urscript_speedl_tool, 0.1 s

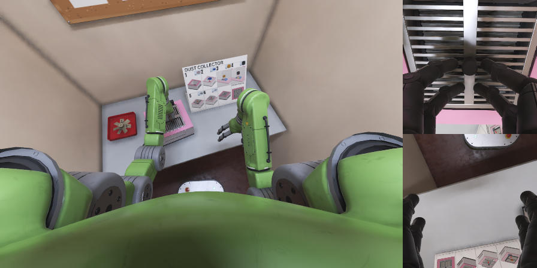R 160 594 262, 0 100 0, -100 0 -5, 126, tips 18 -74 147, 18 74 147, -18 74 147, -18 -74 147. L -192 698 429, 0 100 0, -40 0 92, 28, tips 19 21 146, 18 -23 146, -18 -14 146, -18 13 146. Base. Camera 1626, 0 91 41, 100 0 0

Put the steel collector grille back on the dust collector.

speedl(in_tool([0.000, 0.000, 0.000, 0.00, 0.00, 0.00]), a=5) # right
rq_move(0) # right
set_thumb([0.000, 0.000, 0.000]) # right
set_index([0.000, 0.000, 0.000]) # right
set_middle([0.000, 0.000, 0.000]) # right
set_ring([0.000, 0.000, 0.000]) # right
speedl(in_tool([0.000, -0.001, 0.004, 0.00, 0.00, 0.00]), a=5) # left
rq_move(161) # left
set_thumb([0.000, 0.020, -0.002]) # left
set_index([0.000, 0.005, 0.011]) # left
set_middle([0.000, 0.027, 0.012]) # left
set_ring([0.000, 0.000, 0.000]) # left
set_base([0.000, 0.000, 0.00])
